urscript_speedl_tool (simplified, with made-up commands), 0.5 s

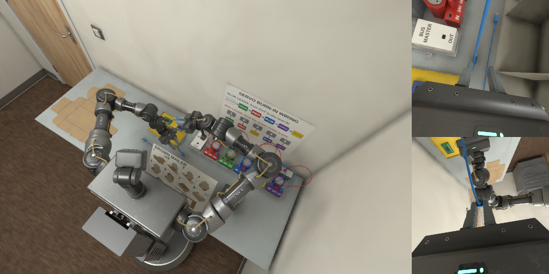R -72 962 614, -70 57 43, -52 0 -86, 14. L -108 1278 626, 49 82 -29, -51 0 -86, 34. Base. Camera 1404, 6 88 48, 100 -6 0

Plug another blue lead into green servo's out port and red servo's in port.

right: speedl(in_tool([-0.035, 0.002, -0.101, 0.00, 0.00, 0.00]), a=5)
right: rq_move(255)
left: speedl(in_tool([0.086, -0.010, 0.055, 0.00, 0.00, 0.00]), a=5)
left: rq_move(177)
set_base([0.000, 0.000, 0.000])
